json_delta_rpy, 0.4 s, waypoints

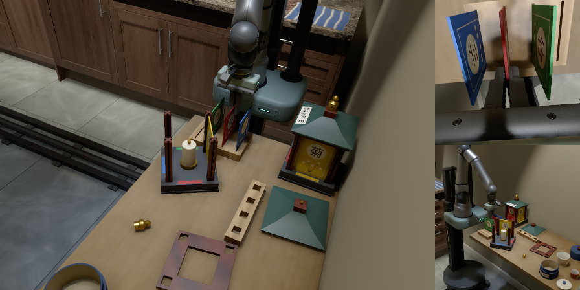R 332 68 122, -1 0 -100, 1 -100 0, 5. Camera 1120 321 686, -71 -27 -65, -41 91 8

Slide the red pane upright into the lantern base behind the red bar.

{"arm": {"position": {"x": -0.1, "y": -1.0, "z": 9.0}, "rotation": {"roll": 0.1, "pitch": 0.0, "yaw": -0.2}, "grip": 0.00}}
